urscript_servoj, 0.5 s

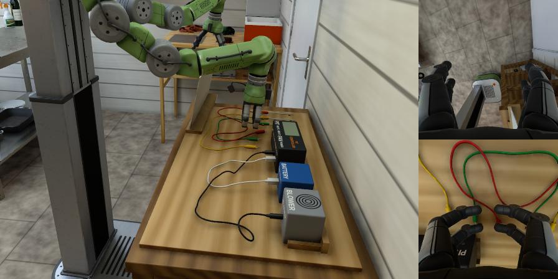R joints -23 18 23 58 135 129 64, 519 -1 51, -8 0 -100, -6 100 0, 19, tips 18 -17 130, 18 17 131, -18 18 131, -18 -17 131. L joints 57 -4 68 46 117 137 -127, 298 613 167, -14 13 -98, 95 -25 -17, 126, tips 18 74 147, 18 -74 147, -18 -74 147, -18 74 147. Torso joints 829. Base. Camera 518 -1112 535, -11 89 -44, 99 13 3
servoj([-0.4032, 0.3084, 0.4085, 1.0070, 2.3642, 2.2510, 1.1102]) # right
rq_move(217) # right
set_thumb([0.018, -0.017, 0.130]) # right
set_index([0.018, 0.017, 0.131]) # right
set_middle([-0.018, 0.018, 0.131]) # right
set_ring([-0.018, -0.017, 0.131]) # right
servoj([0.9892, -0.0758, 1.1951, 0.7964, 2.0478, 2.3826, -2.2137]) # left
rq_move(0) # left
set_thumb([0.018, 0.074, 0.147]) # left
set_index([0.018, -0.074, 0.147]) # left
set_middle([-0.018, -0.074, 0.147]) # left
set_ring([-0.018, 0.074, 0.147]) # left
set_torso([0.829])
set_base([0.000, 0.000, 0.0000])

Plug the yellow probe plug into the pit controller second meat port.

servoj([-0.2653, 0.0938, 0.5368, 1.1715, 2.2885, 2.3275, 0.9108]) # right
rq_move(218) # right
set_middle([-0.018, 0.018, 0.130]) # right
servoj([0.9892, -0.0726, 1.1919, 0.7952, 2.0492, 2.3806, -2.2122]) # left
set_base([0.000, 0.000, 0.0003])
